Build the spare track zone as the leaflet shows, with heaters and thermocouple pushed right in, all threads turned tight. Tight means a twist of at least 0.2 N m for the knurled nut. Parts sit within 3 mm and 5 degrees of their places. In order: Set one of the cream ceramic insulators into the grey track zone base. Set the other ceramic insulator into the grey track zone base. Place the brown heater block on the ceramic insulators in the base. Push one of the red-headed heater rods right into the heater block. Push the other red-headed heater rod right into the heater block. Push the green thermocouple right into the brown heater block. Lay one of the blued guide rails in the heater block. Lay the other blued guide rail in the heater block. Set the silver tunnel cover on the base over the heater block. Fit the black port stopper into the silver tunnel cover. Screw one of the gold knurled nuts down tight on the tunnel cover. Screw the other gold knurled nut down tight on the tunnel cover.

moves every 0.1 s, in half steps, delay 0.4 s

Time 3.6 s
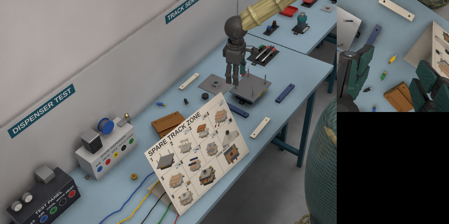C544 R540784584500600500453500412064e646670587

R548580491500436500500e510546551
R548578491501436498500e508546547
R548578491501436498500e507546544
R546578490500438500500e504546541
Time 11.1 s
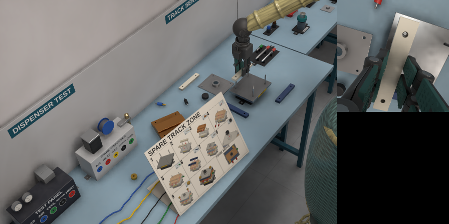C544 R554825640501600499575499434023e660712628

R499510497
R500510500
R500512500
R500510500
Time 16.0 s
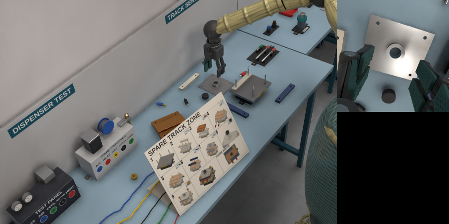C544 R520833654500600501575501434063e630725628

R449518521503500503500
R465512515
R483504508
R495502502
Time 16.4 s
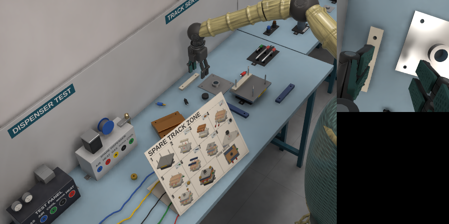C544 R502839662498600501575502434063e612738626

hold
R500500500502500501500
hold
R499502497500500500480
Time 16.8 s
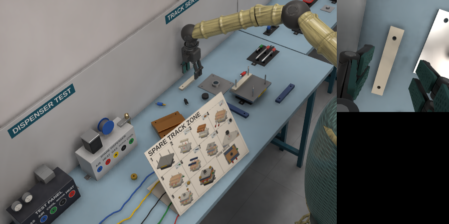C544 R496841665497600502575504434063e604744623

R491514496
R481530494500502500500
R477540492e478534495
R483540495
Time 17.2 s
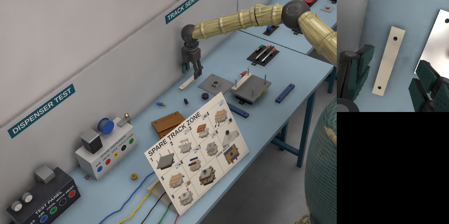C544 R496841665497600503575504434063e604744623

R493536497
R496530498
R498518499
hold
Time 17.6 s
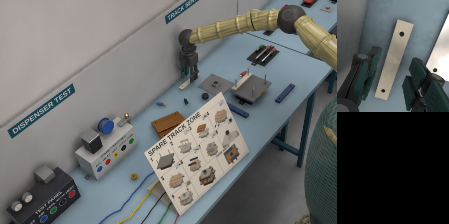C544 R492848664497600503575504433043e600749622

hold
R500500500500500500460
R500500500500500500460
R500500500500500500461
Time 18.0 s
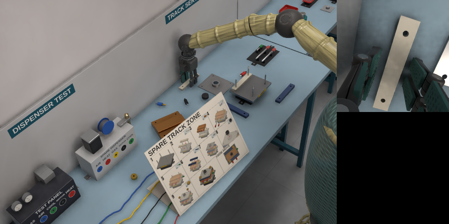C544 R491853664497600503575504434043e598753622

R500500500
hold
hold
hold
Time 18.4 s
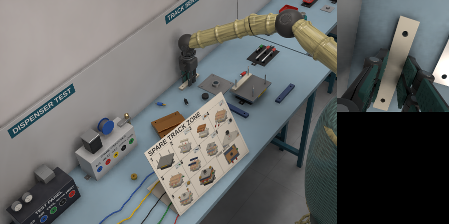C544 R491853664497600503575504434023e598753622

hold
R501480498
R505458498
R519434491
R538426484e549438513
R557424479e569426517
R572434475e580426518
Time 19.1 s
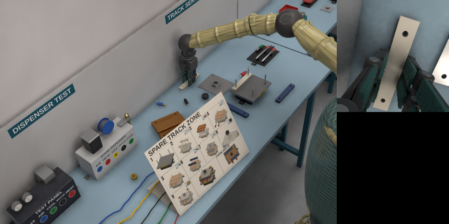C544 R491852664497600503575504434023e598752622

R580438472e585426516
R583440471e587432512
R583440471e586436508
R585444470499500497500e586440503
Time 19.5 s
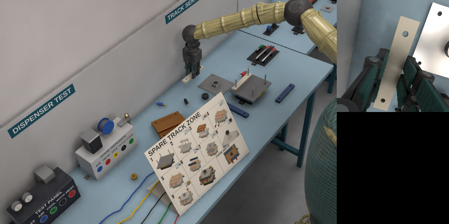C544 R499838661496600503575505434023e608739624

R588450469e589446502
R589458467e590452500
R593466467e592458499
R598476467e595464498
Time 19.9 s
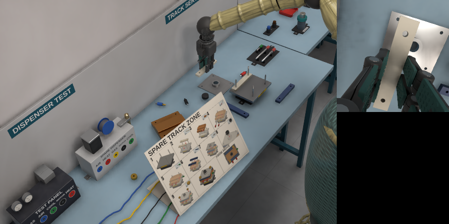C544 R516825654496600503575505434023e627723626

R599486465e593472497
R599492465e594478496
R599498465e592484495
R596502466e590488494
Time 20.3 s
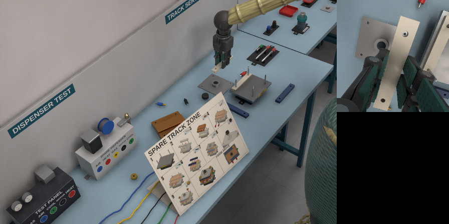C544 R535816647496600503575505434023e646712626

R583512471e574496496
R564522478e554504497
R535530489e525508502
R511528496e502508505
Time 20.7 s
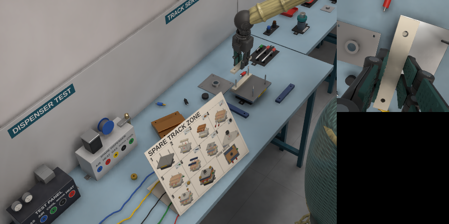C544 R556814640496600503575505434023e667707625

R500518500e491506505
Re499504502
R501498498502500501500
R501498498
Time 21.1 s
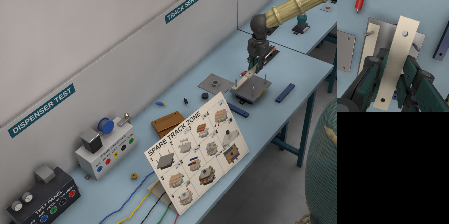C544 R570818635496600503575504434023e679707625

hold
hold
hold
R503500484
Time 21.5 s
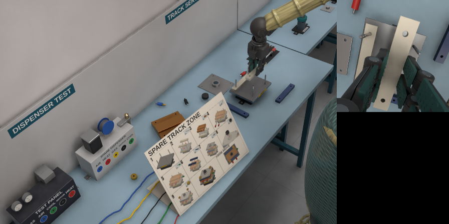C544 R570820635497600503575504434023e678708625

R507500468
R510502457500498500500
R509502454
R508506466
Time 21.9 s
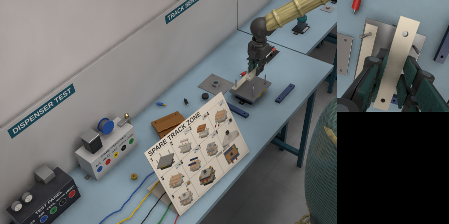C544 R570820635497600503575505434023e678708625

R504510482e503504503
R501508494
hold
hold
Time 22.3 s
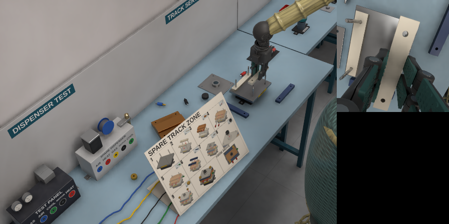C544 R572821627497600503575505434023e679706623

R499498497
hold
hold
R500502500
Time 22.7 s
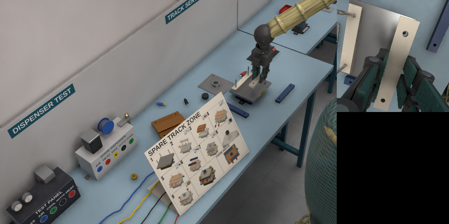C544 R572823624497600503575504434023e679706624

R500506500
R500508500
R500510500
R501510498
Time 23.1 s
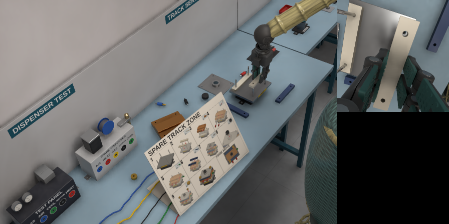C544 R572823624497600503575504434023e679706624

R501510498
R500510500
R498510499
R498512499
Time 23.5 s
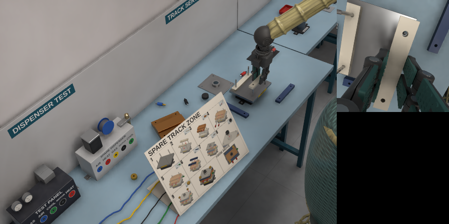C544 R572825624497600503575504434023e678707624

R500512500
R500510500
R498510499
R498510499
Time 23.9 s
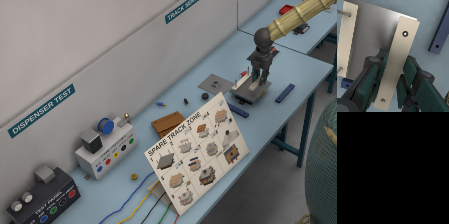C544 R572827624497600503575504434023e677707625

R498510499
R500510500
R500510500
R498510499e499510506
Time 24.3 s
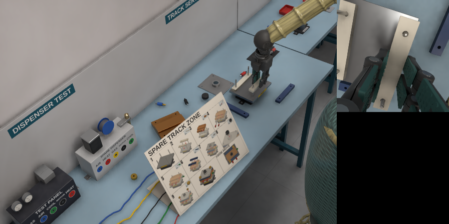C544 R572830624497600503575504434023e676708625

R498510499
R498510499
R500510500
R500510500
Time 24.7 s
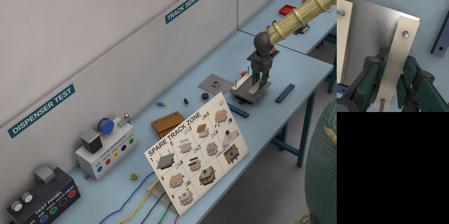C544 R572832624497600503575504434023e675709626

R498510499
R498510499
R500510500
R500510500
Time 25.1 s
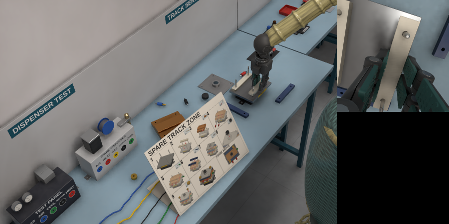C544 R572835624497600503575504434023e674710627

R500512500
R498512499
R498510499
R498510499
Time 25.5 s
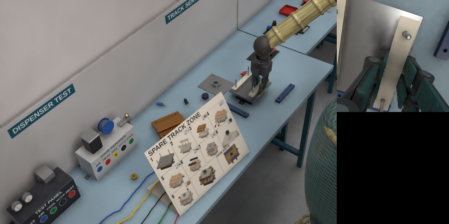C544 R572837624497600503575504434023e673711627

R500512500
R500508500
R500498500
hold
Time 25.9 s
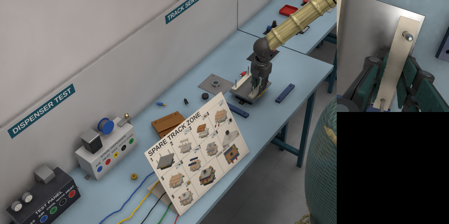C544 R572839624497600503575504434023e672712628

hold
hold
hold
hold
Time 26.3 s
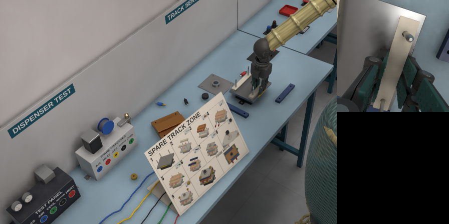C544 R572840624497600503575504434023e671712628

R500500500500500500516
hold
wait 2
R499494497
R499474497
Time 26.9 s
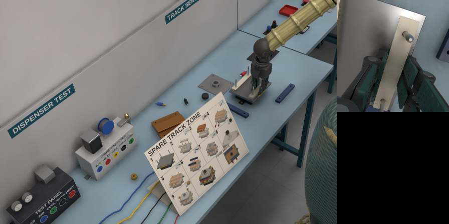C544 R572840624497600503575504434033e671712628

R499450497
R497426497e531472483
R485420494500502500540e517472481
R451438483500506500540e472470483
